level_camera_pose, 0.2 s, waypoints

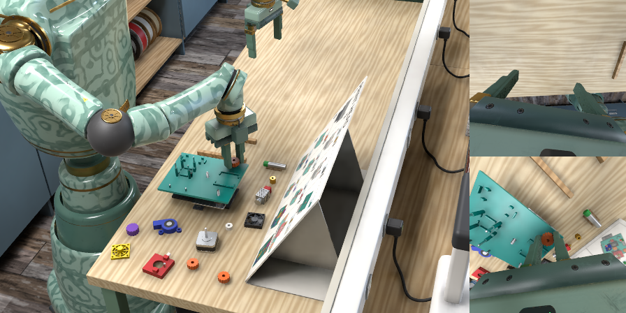R -64 979 1249, 0 100 0, 84 0 55, 23. L 26 904 1659, 1 100 0, -60 0 -80, 110. Base. Camera 1055, -4 61 79, 100 6 0
R484745562500600500584500555023 L507726665501600500440500420110 B500500500

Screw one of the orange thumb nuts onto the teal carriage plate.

R484745562500600500593500537013 L506726665
